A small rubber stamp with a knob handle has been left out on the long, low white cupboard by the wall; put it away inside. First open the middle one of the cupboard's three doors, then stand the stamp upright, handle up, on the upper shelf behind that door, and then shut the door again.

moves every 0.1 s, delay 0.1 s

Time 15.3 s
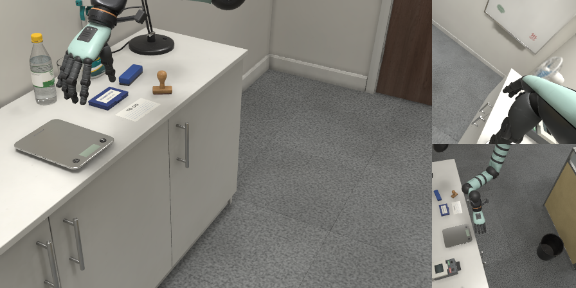C533 R436643527500600500454500411096t515488623i526605624m505606625r484606622l460602603e508602577

hold
B495501502
B482503506
B467505510
B456507514
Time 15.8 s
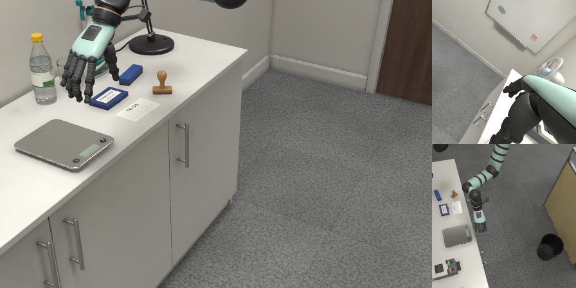C533 R439643530500600500455500411096t515488623i526605624m505606625r484606622l460602603e510602579

B452508516
B455507515
B466505511
B482503505
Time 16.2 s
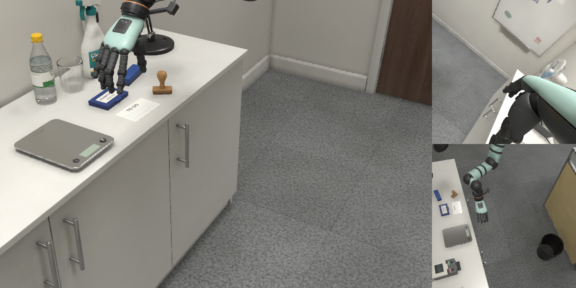C533 R454644542500600500459500409096t515488623i526605624m505606625r484606622l460602603e522602594

hold
hold
hold
hold
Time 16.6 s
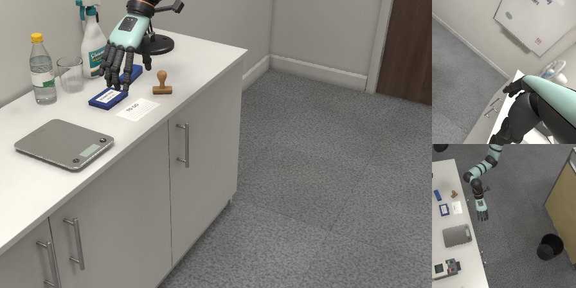C533 R455643543500600500459500409096t515488623i526605624m505606625r484606622l460602603e524602598

hold
hold
R499501498500500501500t500503501i500497501m500496500r500496500l501497501
R498502495500501502500t500507501i499493501m500493500r501493500l501495503
R497503492501502504500t500510501i499490501m500490500r501490500l501493503
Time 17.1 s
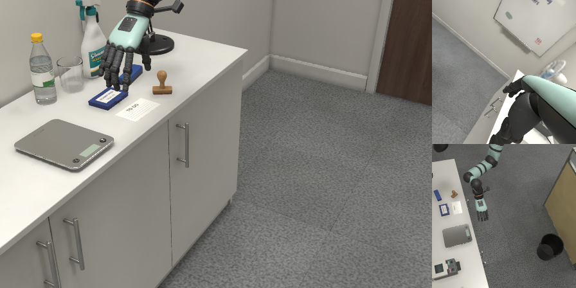C533 R455644543499600500459500409096t515488623i526605625m505605625r484605622l460601604e525602597

R495505490501502506500t500511500i499490500m500489500r501490500l501494503
R495507488501502508500t500510500i499490500m500489500r501490500l501495502
R495507490502503508500t500510500i499490500m500489500r501490500l501494502
R496507491503503508500t500511500i499490500m500489500r501489500l502492502
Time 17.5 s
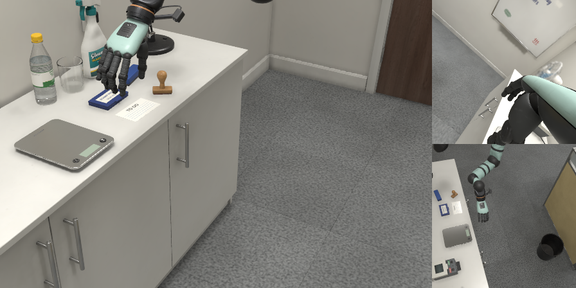C533 R453646539491600502457498410075t515502624i525592626m505592625r485592622l462594607e531604596

R495506491503502508500t500511500i499490500m500489500r501489500l502491501
R496506490502501508500t500505500i500499500m500499500r500495500l502492501
R495505489502500509500t501515498i500494499m500497499r500496500l502492500
R495505487503500510500t499500500i500498500m500497500l500498500
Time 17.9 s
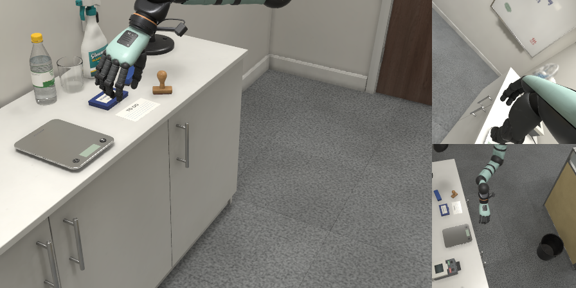C533 R450649535480598506454496411052t515513624i524580626m505580625r486580622l464583609e539606595

R494505485503499512500t500501500i500496500r500498500l501497500
R494506483504497514500t500508499i500494499m500496500l500499500
R494506482505496515500t500499500i500499500m500499500
R494506481505495516500
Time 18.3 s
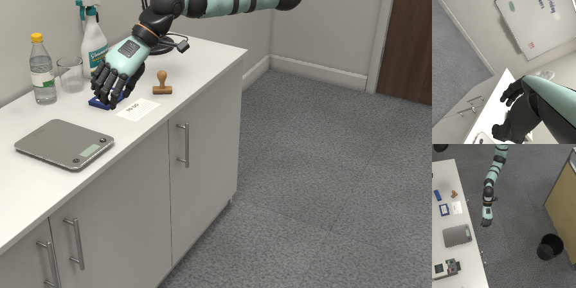C533 R447651528464593510457493410043t515519624i523576625m505577625r486578622l465578609e544607593

R494506482505493516500
R495505482505492515500
R494504482505492515500
R495504482505492515500
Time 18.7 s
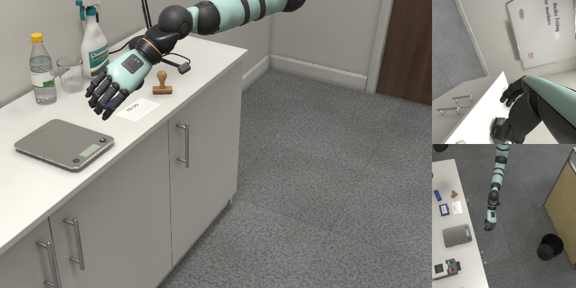C533 R444653520442581512468491406045t515516624i523577626m505577625r486578622l465578609e545607591

R496504482505492515500
R496504482506493515500
R496503482507494515500
R497503484507496514500
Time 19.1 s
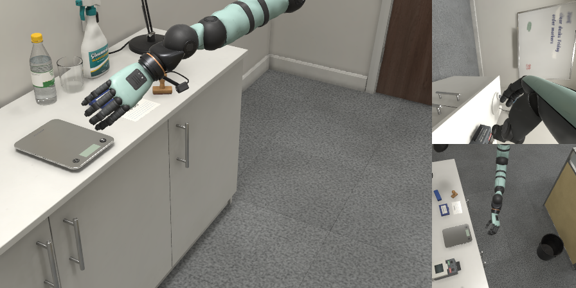C533 R441654512424564510481494402046t515516624i523577626m505577625r486578622l465578609e544606587

R498502486506497512500
R499501490504498509500
R500501494502499505500
R500501497501499502500
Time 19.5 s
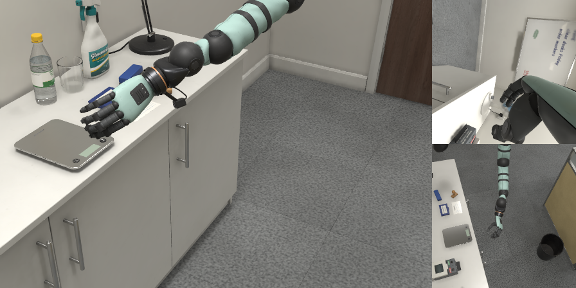C533 R439654506413548511487499401046t515516624i523577626m505577625r486578622l465578609e543605583

R500500499
hold
hold
hold
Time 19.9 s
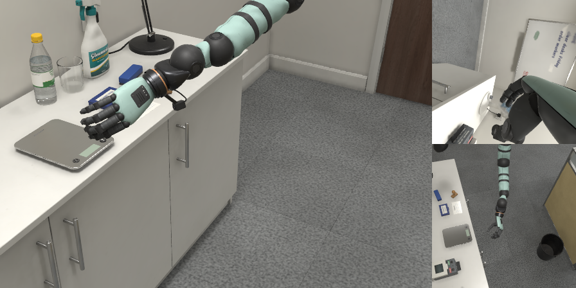C533 R439654505412547511488500401046t515516624i523577626m505577625r486578622l465578609e543605583

R500502500
R500506500e500506500
R500510500e500511500
R500514500e500515500
R500517500e500518500
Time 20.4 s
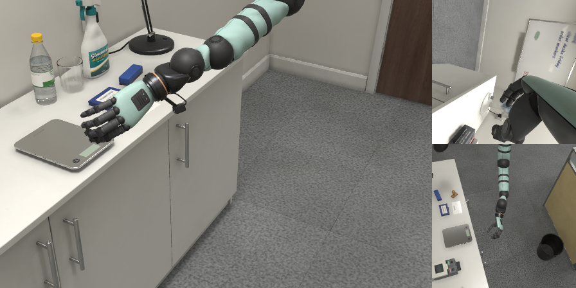C533 R439657505412547511488500401046t515516624i523577626m505577625r486578622l465578609e542608583

R500520500e500520500
R500524500e499520499
R500524500e499520499
R500522500e500520499
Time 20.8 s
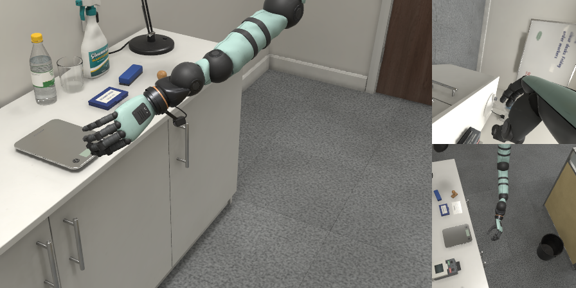C533 R439666505412547511488500401046t515516624i523577626m505577625r486578622l465578609e542616582

R501521500e500520500
R500520500e500520500
R500520500e500520500
R500519500e500520500
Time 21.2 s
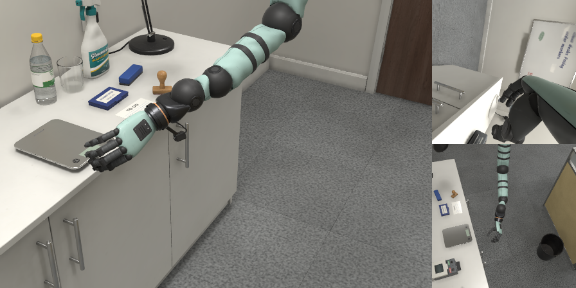C533 R439676505412547511488500401046t515516624i523577626m505577625r486578622l465578609e542625582

R500520500e500520500
R500520500e500520500
R500520500e500520500
R500519500e500520500
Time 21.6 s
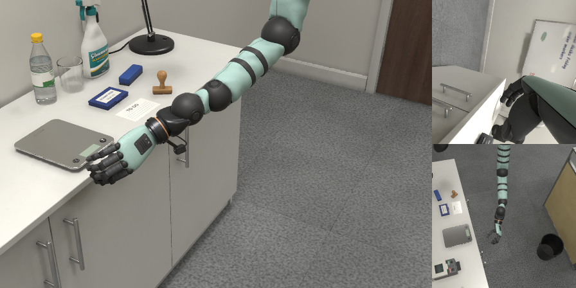C533 R439685505412547511488500401046t515516624i523577626m505577625r486578622l465578609e542634582

R500519500e500520500
R500521500e500520500
R500521500e500520500
R500519500e500520500
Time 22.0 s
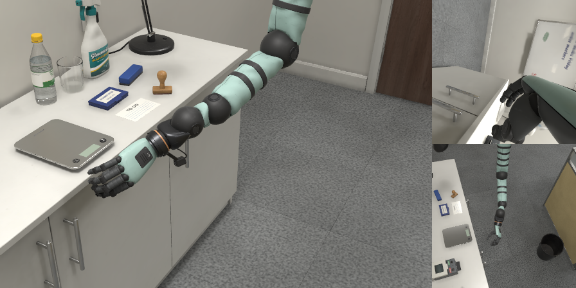C533 R439694505412547511488500401046t515516624i523577626m505577625r486578622l465578609e542643582

R500519500e500520500
R500520500e500520500
R500520500e500520500
R500519500e500520500
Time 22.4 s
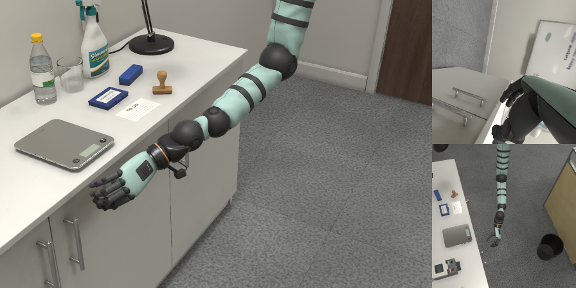C533 R439703505412547511488500401046t515516624i523577626m505577625r486578622l465578609e542652582

R500519500e500520500
R500520500e500520500
R500521500e500520500
R500521500e500520500
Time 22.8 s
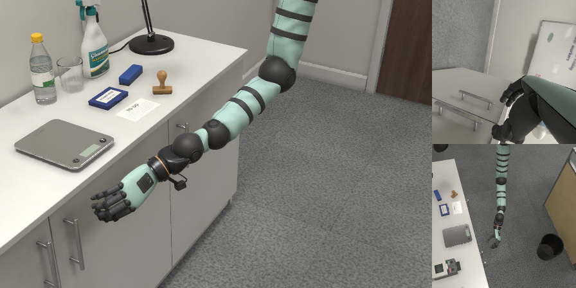C533 R439712505412547511488500401046t515516624i523577626m505577625r486578622l465578609e542661582

R500520500e500520500
R500518500e501520500
R500519500e501520500
R501520500e500520500
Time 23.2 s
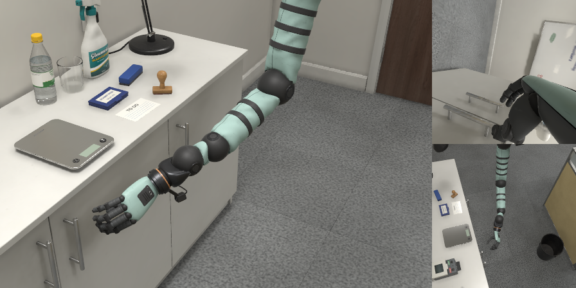C533 R439720505412547511488500401046t515516624i523577626m505577625r486578622l465578609e542669582

R500518500e501520500
R500514500e501521501
R500510500e501516501
R500506500e501508500
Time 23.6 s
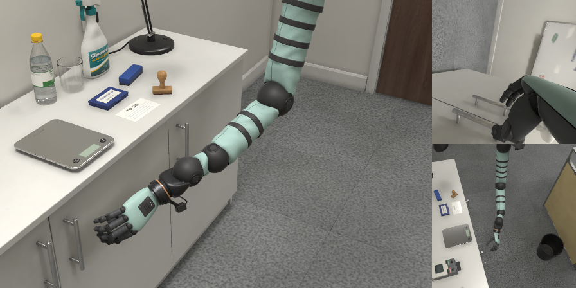C533 R439728505412547511488500401046t515516624i523577626m505577625r486578622l465578609e542679582

hold
hold
R500501500
hold
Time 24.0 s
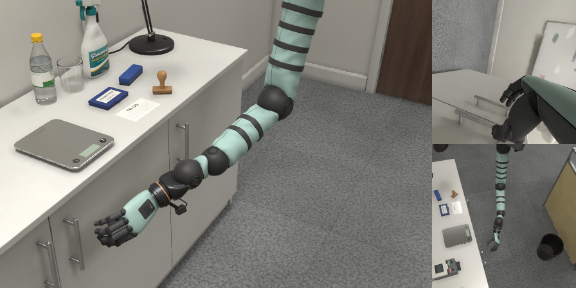C533 R439730505412547511488500401046t515516624i523577626m505577625r486578622l465578609e543681583

hold
R495503501t500502500i500498500m500498500r500498500l500498500
R489507502t500504500i500495500m500496500r500495500l501495500
R480512503t500504500m500496500
R473516505i500498500m500499500r500495500l501496500
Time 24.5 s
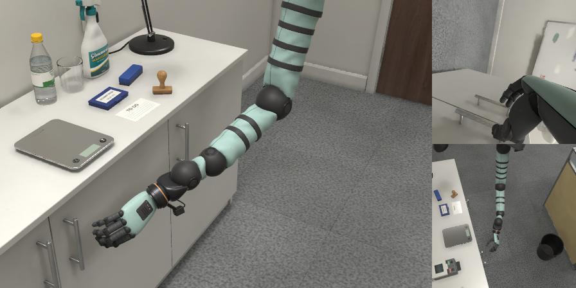C533 R437731506412547511488500401042t515518624i523575626m505575625r487576622l466576609e541680582

R472516504t501514497i499493498m500497499r500495500l501495500
R475514503t500501500i500497500m500497500r500497500l501497500
R478513503500500500500t500502500i500497500m500496500r500497500l500498500
R480511503t500504500i500498500m500499500l500499500
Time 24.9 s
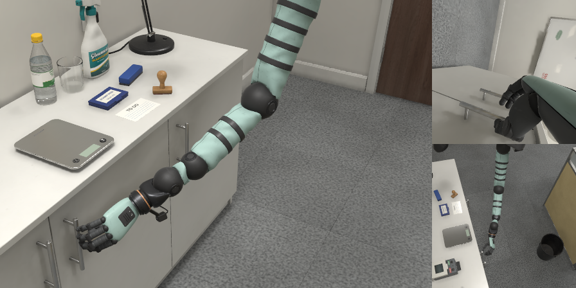C533 R426738507412546511488500401028t516527623i522568625m505571625r487570622l467570609e530676576

R485507502t502520496i499490498m500496499
R491504502t500499501i500500501m500499500
R497503501t500501500i500499500m500498500
Rt499489502i500505501m500501501
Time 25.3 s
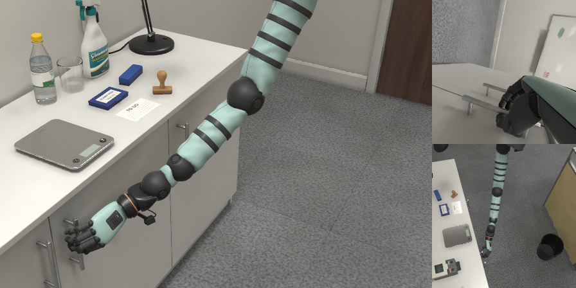C533 R419741508412546511487500401015t516535622i522563624m505568624r487568622l467569609e522671572

Rt499494501
Rt499498501i500499500m500499500r500498500l500498500
Rt500504500i500496500m500495500r500495500l501495500
Rt500505500r500495500
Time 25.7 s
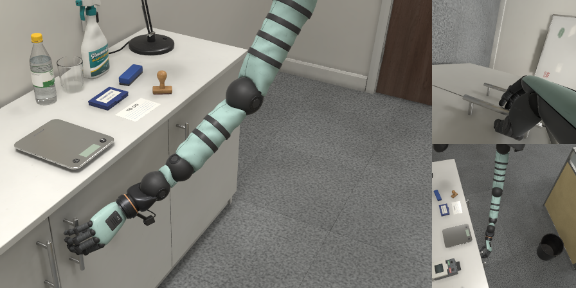C533 R419742508412546511487500401027t515526624i522567625m505568625r487568622l467569609e521670572

Rt500504500i500496500m500495500r500495500l501495500
Rt500503500i500496500m500495500r500495500l501495500
Rt500503500i500496500m500495500r500495500l501495500
Rt500504500i500496500m500495500r500494500l501495500
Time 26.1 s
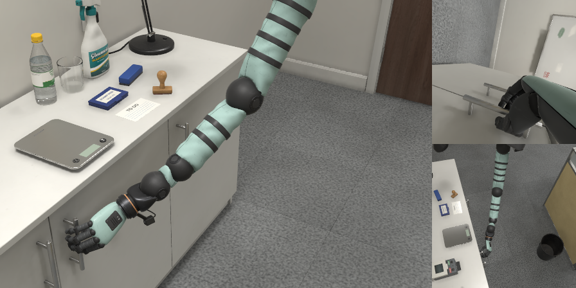C533 R419742508412546511487500401015t515531624i522561625m505562625r488562622l469563609e521670572

Rt500504500i500495500m500495500r500494500l501495500
Rt500504500i500495500m500495500r501494500l501495500
Rt500504500i500500499m500495500r500495500l501495500
Rt500504500i500501500m500495500l501496500
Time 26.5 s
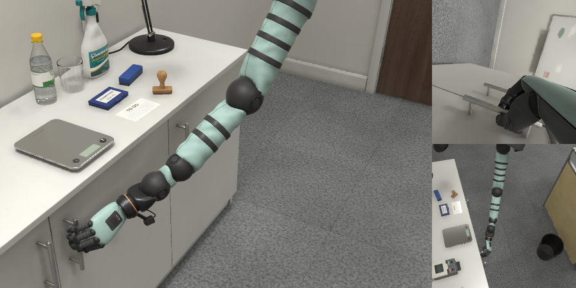C533 R419742508412546511487500401006t515536624i521557626m505556625r489554622l470556609e521670572

Rt500504499i500495499m500499500r500497500l501496500
Rt501511495i499489497m500498498
Rt502514495i499488496
R501500500t502517493i499488495m500497498l500498499
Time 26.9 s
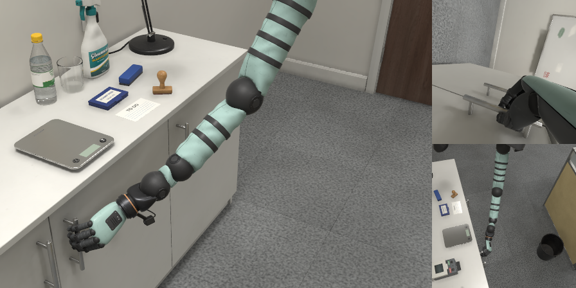C533 R419742508412546511487500401001t515538624i521557626m505552625r489550622l471552610e521670572

R505500498500499500500t503519492i499486494l500498499
R509500496t503521490i499484493m500497498l500498499
R519501493500497500500t504524488i499483492m500496498l500499500
R530501488500495501500t504527486i498481491
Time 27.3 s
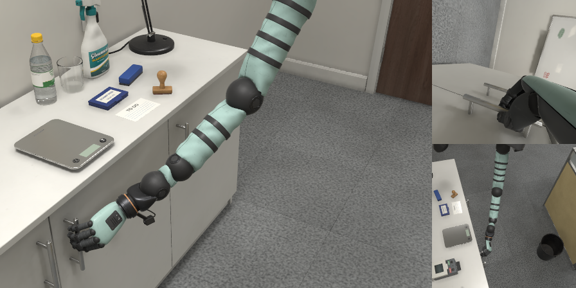C533 R419741508412546511488500401000t515540623i521556625m505550623r489550622l471551609e522671572

R543501485499493501500t504528486i498480491m500496498l499498499
R546501485500492501500m500496498r500499500l500497499
R548502487500491501500l500497499
R551502488500491500500i498480491m500495498l499499500
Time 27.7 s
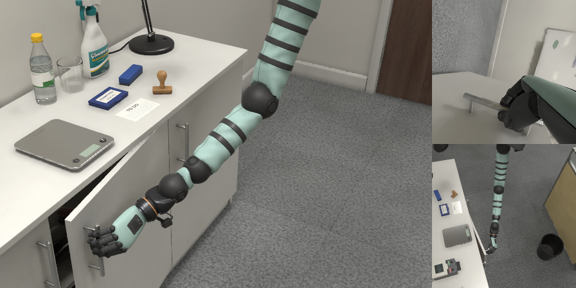C533 R434742503411545502497500400000t515543622i521555625m505549623r489550622l471550609e533677578

R554502491500491500500t504525487i499484493r500499500
R553501494500491500500
R552500498500491500500i499483493m500493497
R552500500500491500500i499483492r500498499
